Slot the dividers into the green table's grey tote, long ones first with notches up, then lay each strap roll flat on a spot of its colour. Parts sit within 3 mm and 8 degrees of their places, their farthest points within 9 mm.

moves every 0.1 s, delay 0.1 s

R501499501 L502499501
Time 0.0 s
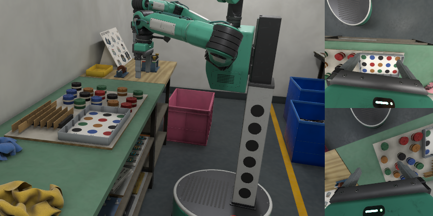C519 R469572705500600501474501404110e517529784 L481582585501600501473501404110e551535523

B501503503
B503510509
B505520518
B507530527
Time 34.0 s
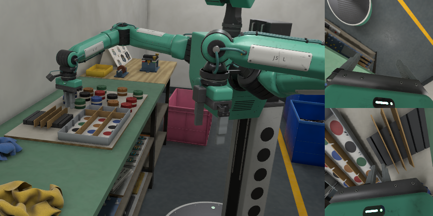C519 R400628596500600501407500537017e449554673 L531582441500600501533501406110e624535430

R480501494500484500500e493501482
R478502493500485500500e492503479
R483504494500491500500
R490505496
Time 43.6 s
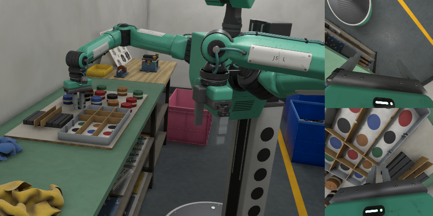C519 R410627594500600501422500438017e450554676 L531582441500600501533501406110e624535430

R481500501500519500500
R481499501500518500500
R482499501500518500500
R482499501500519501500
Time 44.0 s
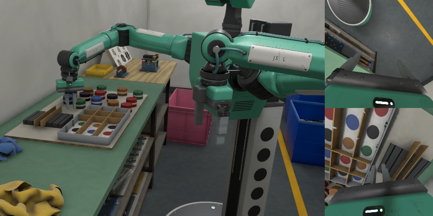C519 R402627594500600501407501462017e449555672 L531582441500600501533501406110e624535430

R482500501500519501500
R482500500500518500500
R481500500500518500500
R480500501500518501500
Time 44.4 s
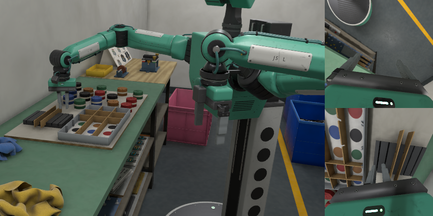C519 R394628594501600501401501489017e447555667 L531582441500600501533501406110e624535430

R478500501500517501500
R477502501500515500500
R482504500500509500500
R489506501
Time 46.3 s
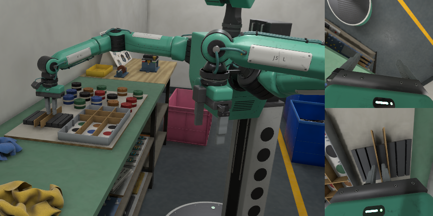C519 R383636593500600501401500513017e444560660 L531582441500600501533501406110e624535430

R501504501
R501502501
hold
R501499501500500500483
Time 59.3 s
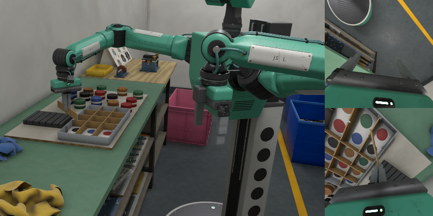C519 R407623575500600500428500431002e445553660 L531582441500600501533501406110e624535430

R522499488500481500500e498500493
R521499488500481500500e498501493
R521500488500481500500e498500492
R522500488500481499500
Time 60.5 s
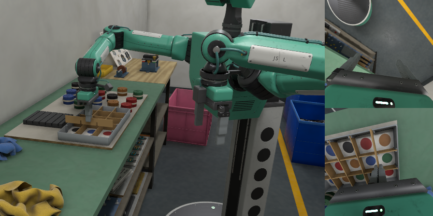C519 R431628561500600500486500401002e443556652 L531582441500600501533501406110e624535430

hold
hold
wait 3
R501500501500499500500
R500502501
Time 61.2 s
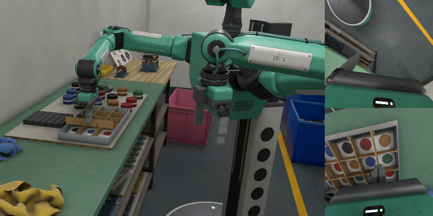C519 R431629561500600500486500401002e443556652 L532582441500600501533501406110e624535430

R500504501500499501500
R501504502
R501504502
R500505501
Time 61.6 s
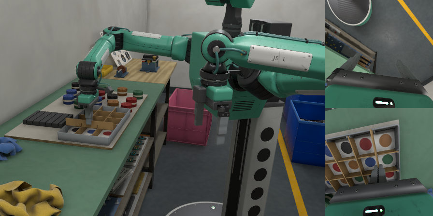C519 R431631561499600500487500401002e443557652 L532582441500600501533501406110e624535430

R500507501
R501510501
R501513501
R501516501
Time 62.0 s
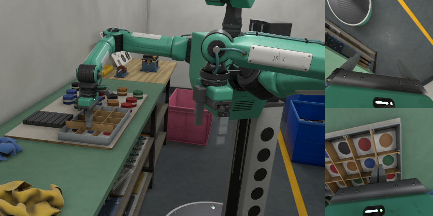C519 R431635561499600500487500401002e442559652 L532582441500600501533501406110e624535430

R500514501
R500511501
R501506501
hold
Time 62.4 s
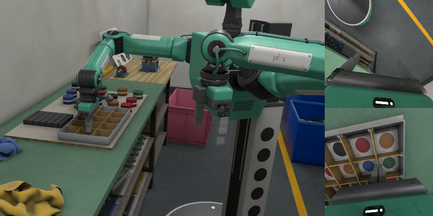C519 R431639561499600500487500401002e442561651 L532582441500600501533501406110e624535430

hold
R501501502500500499515
R501499502
hold
R501497501
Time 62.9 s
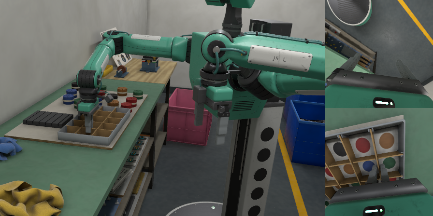C519 R431639561500600500487500401017e442561651 L531582441500600501533501406110e624535430

R501492501e500493499
R501484503
R502475511
R504470523500500500540
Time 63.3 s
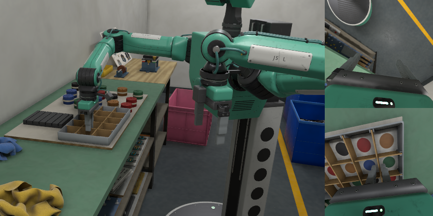C519 R431634562500600500487500401017e443557653 L532582441500600501533501406110e624535430

R506476538500500500540
R508488549500500500540
R509496555
R509499555e521500549
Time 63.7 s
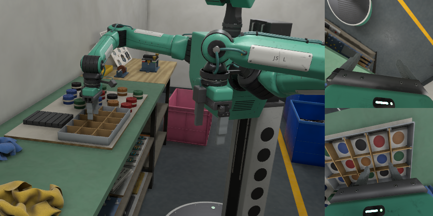C519 R434626579500600500487500401067e449554672 L532582441500600501533501406110e624535430

R509500553e524500548
R509500554e527501546
R509499555
R509499555
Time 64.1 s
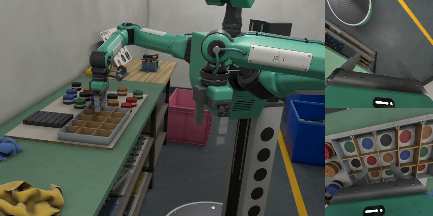C519 R437626601500600500487500401069e460555693 L531582441500600501533501406110e624535430

R510500555
R509500555
R509500554501499499500
R508500551
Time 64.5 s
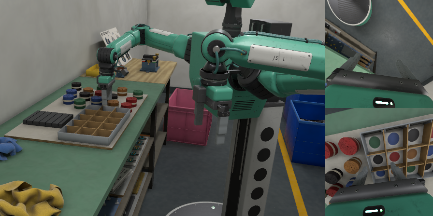C519 R440626625500600500487500401069e478558712 L531582442500600501533501406110e624535430

R508501544
R507502536500500500500
R504504525
R502504514
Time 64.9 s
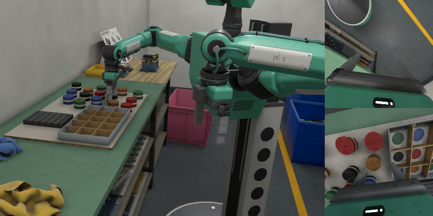C519 R443627642501600500488500401069e491561722 L532582442500600501533501406110e624535430

R501503505
R501501501
hold
hold
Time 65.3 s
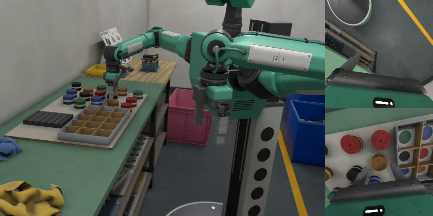C519 R443628644501600501488501401069e492562722 L531582442500600501533501406110e624535430

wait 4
R501503500500500501500
R501507499
R501511499
R500512500
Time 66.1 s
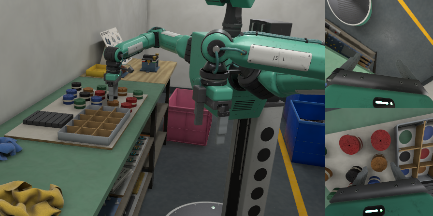C519 R443630644500600501488500401069e492562722 L532582442500600501533501406110e624535430

R500511501
R501507501
R501504500
hold
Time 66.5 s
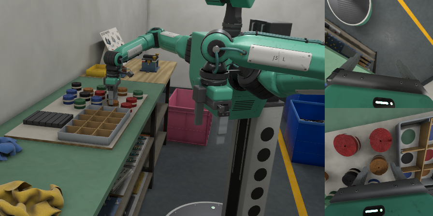C519 R443635644500600501488501401069e491563722 L531582442500600501533501406110e624535430

hold
R501499501500500500460
R501499501500500500460
R501499500500500501460
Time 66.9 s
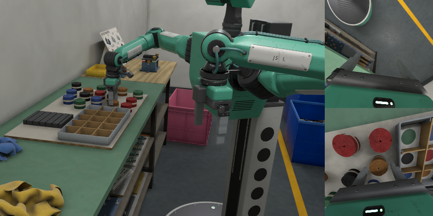C519 R443635644500600501488501401056e491563722 L531582442500600501533501406110e624535430

R501500500500500501490
R501500500500500500490
R500500501500500500490
hold
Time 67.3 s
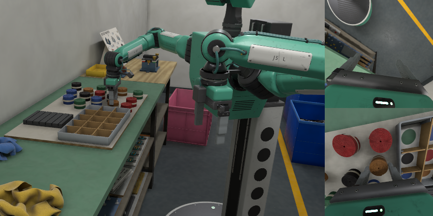C519 R443635644500600501488501401056e491563722 L532582442500600501533501406110e624535430

hold
R501499500
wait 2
R501492500
R501483500
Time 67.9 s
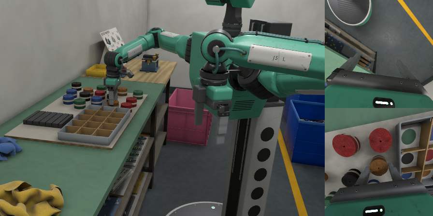C519 R443635644500600501488501401056e492563722 L531582442500600501533501406110e624535430

R501470495
R501463487500499500500e492490494
R502468470500495500500e476486485
R502480455500491499500e462486475
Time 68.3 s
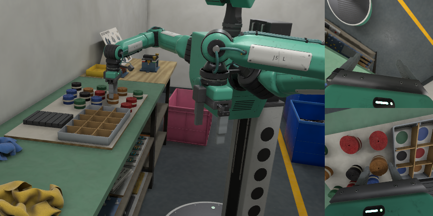C519 R443622640499600501489500401056e488559719 L532582442500600501533501406110e624535430

R502492447500488499500e455488467
R502498445500486500500e455489463
R503499445499485500500e458490461
R503499446499485500500e460490456
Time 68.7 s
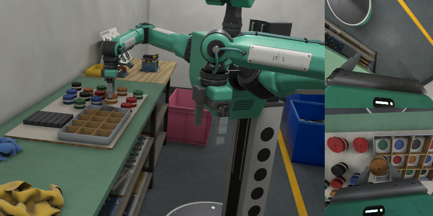C519 R444619617500600501508501400056e469554704 L531582442500600501533501406110e624535430

R503499446499485500500
R502499446499485500500
R502499446499485500500
R502499446500485500500
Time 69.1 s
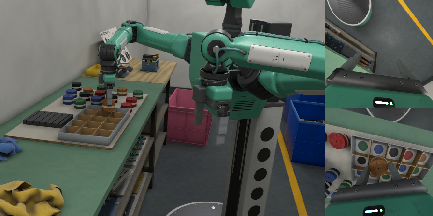C519 R445619594500600500530500405056e454551683 L531582442500600501533501406110e624535430

R503499446500485500500e475494447
R503499446499485501500
R502498446499486501500
R502500448499487500500
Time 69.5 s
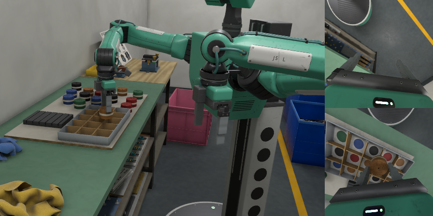C519 R446619571500600501550501414056e445550660 L531582441500600501533501406110e624535430

R501502455499490500500
R502504464499494500500
R501505478
R501506489
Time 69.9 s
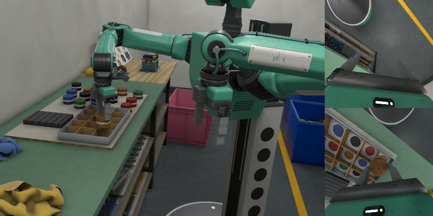C519 R447621552500600500561500421056e442552644 L531582441500600501533501406110e624535430

R501504497
hold
hold
hold
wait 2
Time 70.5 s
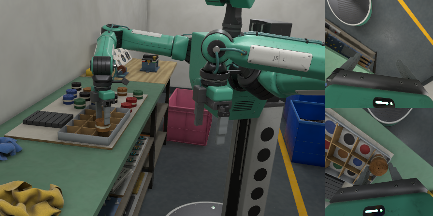C519 R447622550500600500561500420056e442553643 L532582441500600501533501406110e624535430

R500503502e500498497
R500508502e500500497
R500513501500500501500e499506497
R500516501
R500517502
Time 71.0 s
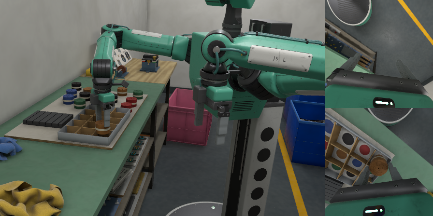C519 R447627550499600500561500420056e442554642 L532582441500600501533501406110e624535430

R500516502
R501511501500500500500
R501507501
R500504501
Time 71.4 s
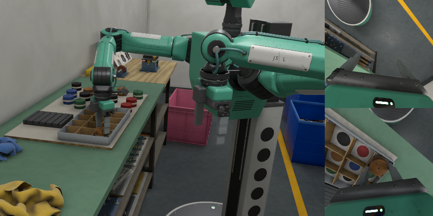C519 R447633550499600500561500421056e441557641 L531582441500600501533501406110e624535430

R500502501
hold
R501500501500500500514
hold
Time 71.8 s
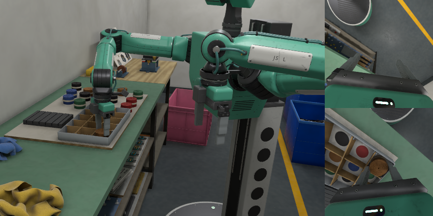C519 R447634550499600500561501420058e441558641 L532582441500600501533501406110e624535430

hold
hold
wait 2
R501492501
R499484504
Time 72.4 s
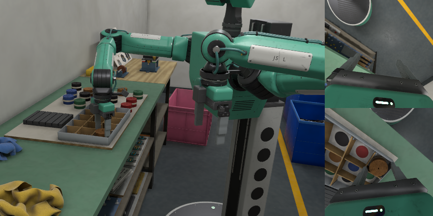C519 R447633550500600500561501420070e441557641 L531582441500600501533501406110e624535430

R493479518500502500500
R486480533500504500500
R480486545500507500500
R477494551500510500500e510497545
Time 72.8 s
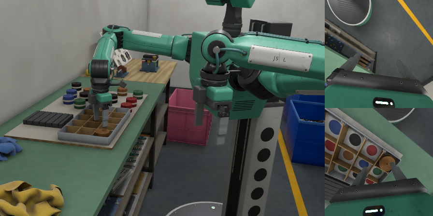C519 R441626562499600500556501417070e443554654 L532582441500600501533501406110e624535430

R477499552500513500500e513497547
R477500552500513500500
R477500552500513500500
R477498551500513500500
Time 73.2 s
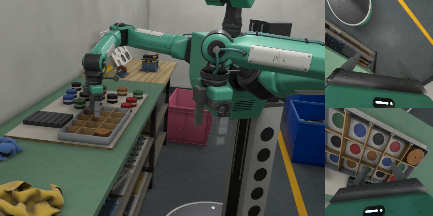C519 R431626584500600500540500408070e449554674 L532582441500600501533501406110e624535430

R476499553501514500500
R477500553501513500500e519500534
R477500551500513500500
R477499551500513500500
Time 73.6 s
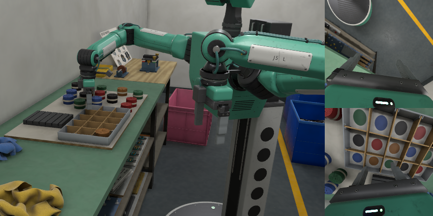C519 R420626606500600500521500402070e458555689 L531582441500600501533501406110e624535430

R477499551500513500500
R477499552500513500500
R477499552501513500500e516501519
R477500550501512501500e514501516
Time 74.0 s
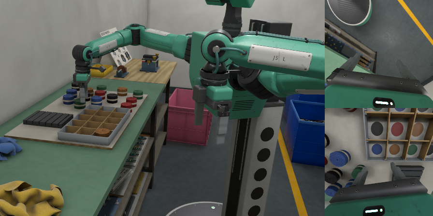C519 R410626627501600501501501400070e466556700 L531582442500600501533501406110e624535430

R480501543500508501500e511502512
R485504536500504500500e509501509
R490505524e504502504
R495505512
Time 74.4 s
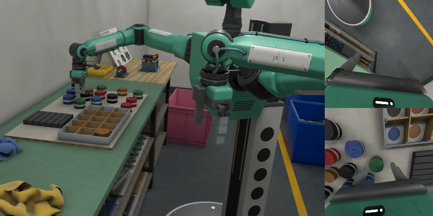C519 R402627642501600500493500400070e470557705 L531582442500600501533501406110e624536430

R499503504
hold
hold
hold
hold
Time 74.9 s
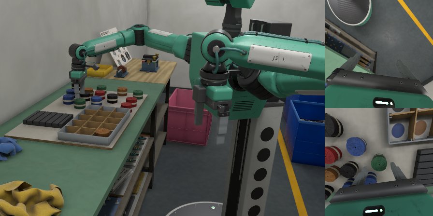C519 R402628643500600501493501400070e470558705 L531582442500600501533501406110e624535430

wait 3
R500504499500501500500
R500508499
R500512500
R500512500500500501500
R501510500
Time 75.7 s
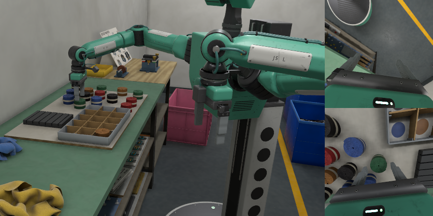C519 R401633643500600501493501400070e469559704 L531582442500600501533501406110e624535430

R501507501
R501504501
hold
R501500500
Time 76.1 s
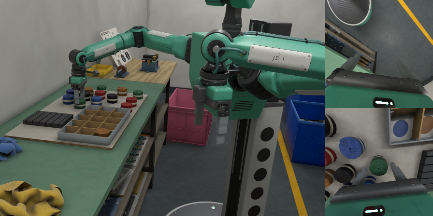C519 R401636643500600501493501400070e469560704 L531582442500600501533501406110e624535430

R501499500500500500460
R501499500500500500460
R501499500500500500460
R501499500500500500490
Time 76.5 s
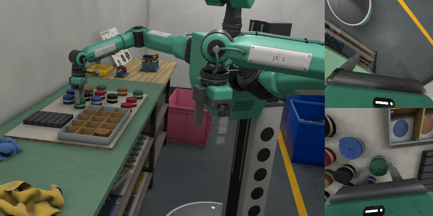C519 R401636643500600501493501400056e469560704 L531582442500600501533501406110e624535430

R501499501500500500490
R500499501500500500490
hold
R501499500
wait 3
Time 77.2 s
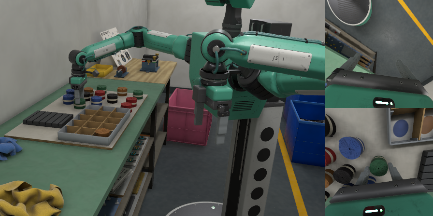C519 R401636643500600501493501400056e469560704 L531582442500600501533501406110e624535430

R501492500
R501483499
R502469495
R505462488500499500500
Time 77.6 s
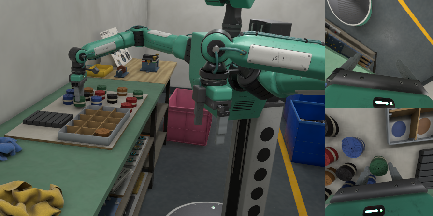C519 R402629642500600501493501400056e469558704 L531582442500600501533501406110e624535430

R510467472500496500500
R514482457500492500500e485490483
R516492448500489500500e481492478
R517497447500487500500e479493474
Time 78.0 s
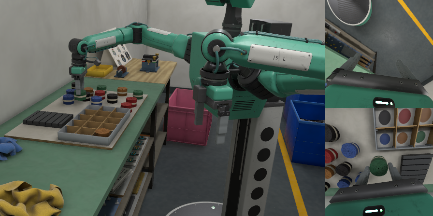C519 R407620626500600501503501400056e464554698 L531582442500600501533501406110e624535430

R517499447499486500500
R516499448499486500500
R517499447500485500500
R517499447500485500500
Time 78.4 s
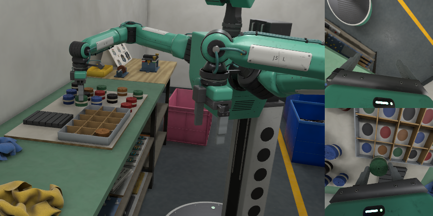C519 R414620603500600501524501403056e456553686 L531582442500600501533501406110e624535430

R517499447499486500500e480495462
R517499447499486500500
R517499448499486500500
R517499449499487500500
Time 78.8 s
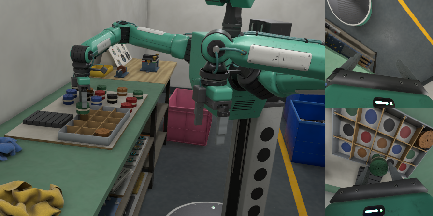C519 R421620581500600501544501410056e448551669 L531582441500600501533501406110e624535430

R517499449500487500500
R516500450500487500500
R514501456499491500500e491499458
R511502465499495500500
